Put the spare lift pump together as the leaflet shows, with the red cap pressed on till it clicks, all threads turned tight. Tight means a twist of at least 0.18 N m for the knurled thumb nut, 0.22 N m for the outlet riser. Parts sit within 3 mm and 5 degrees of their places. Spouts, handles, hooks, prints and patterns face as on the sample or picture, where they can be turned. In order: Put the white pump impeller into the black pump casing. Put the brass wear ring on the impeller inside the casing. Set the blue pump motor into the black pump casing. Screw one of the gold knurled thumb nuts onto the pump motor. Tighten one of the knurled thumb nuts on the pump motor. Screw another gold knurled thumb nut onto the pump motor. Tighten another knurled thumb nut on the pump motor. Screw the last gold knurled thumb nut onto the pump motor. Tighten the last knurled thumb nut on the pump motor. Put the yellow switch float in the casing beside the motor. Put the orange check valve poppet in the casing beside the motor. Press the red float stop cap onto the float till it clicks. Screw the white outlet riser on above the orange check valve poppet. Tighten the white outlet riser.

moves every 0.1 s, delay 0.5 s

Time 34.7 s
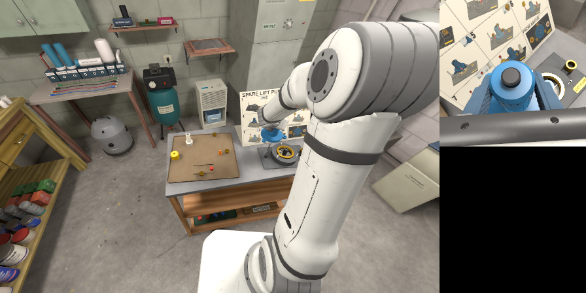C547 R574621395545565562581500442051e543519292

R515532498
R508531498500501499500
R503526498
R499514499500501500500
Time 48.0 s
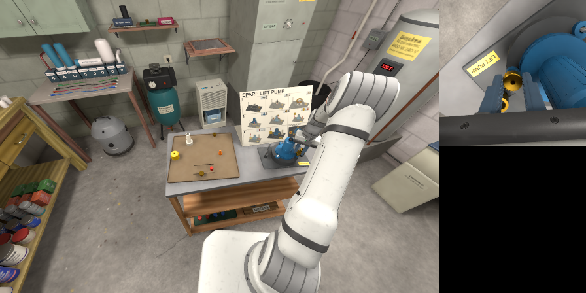C547 R610664385498600500421498561025e577544323

R501500500499556500500
R501499500499556500500
R501499500498556501500
R501499500498556501500
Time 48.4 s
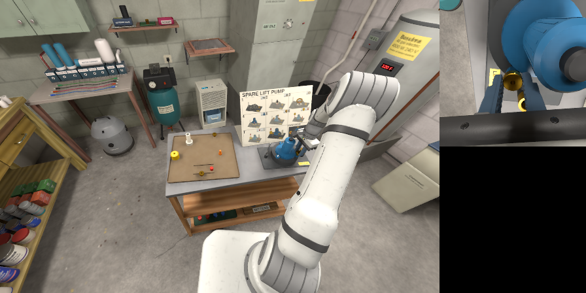C547 R610664385497600500492499600025e577544323

R500499500499556500500
R500499500499556500500
R500499499499556501500
R500499499499552501500
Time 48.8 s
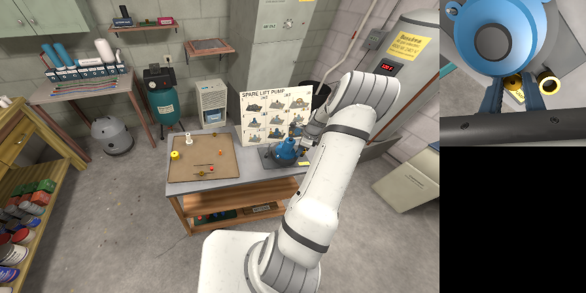C547 R610664385497600501568501573025e577544323

R500499499499533501500
R500499499499512501500
hold
hold
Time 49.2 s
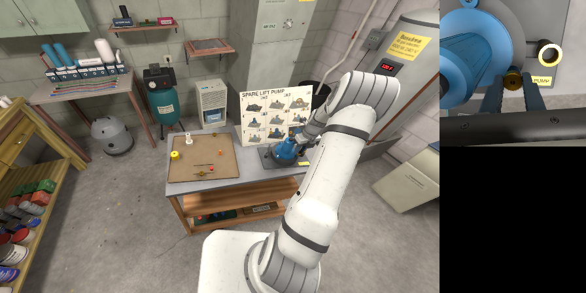C547 R610664385498600501600502499025e577544323

R500500499500502500510
R500500499500501500509
R500500499500480500500
R500499500501457500500
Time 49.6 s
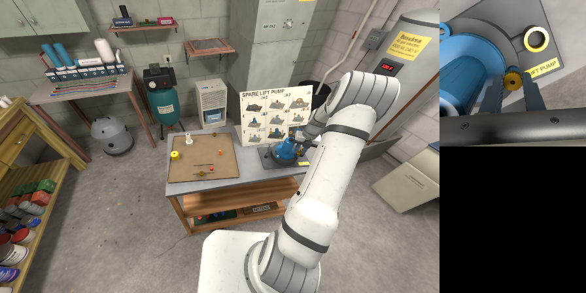C547 R610664385498600501595502470025e577544323

R500499501501446500500
R500500500501445499500
R500500500501444499500
R500500500501444500500
